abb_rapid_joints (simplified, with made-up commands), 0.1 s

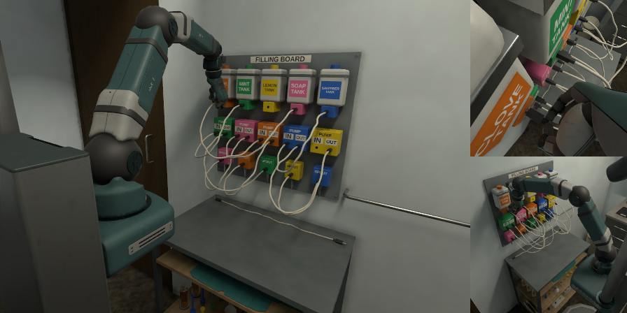R joints -15 27 70 66 119, 665 190 487, 35 64 -68, 0 -73 -68, 0, tips 16 37 106, 19 54 108, 6 45 62. Torso joints 803. Base. Camera -251 -489 591, 82 50 -28, 53 -85 3
MoveAbsJ [-15.3,27.4,70.0,66.3,118.6], v10, fine, tool0;
g_MoveTo 0.0;
Set_thumb [15.7,37.3,105.6];
Set_index [19.2,53.6,107.7];
Set_middle [6.5,45.2,62.5];
Set_torso [802.6];
Set_base [0.0,0.0,0.0];

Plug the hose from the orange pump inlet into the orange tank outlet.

MoveAbsJ [-15.0,30.5,65.8,67.4,118.2], v200, fine, tool0;
Set_thumb [19.6,52.5,97.1];
Set_index [21.9,38.5,97.9];
Set_middle [6.4,45.2,62.4];
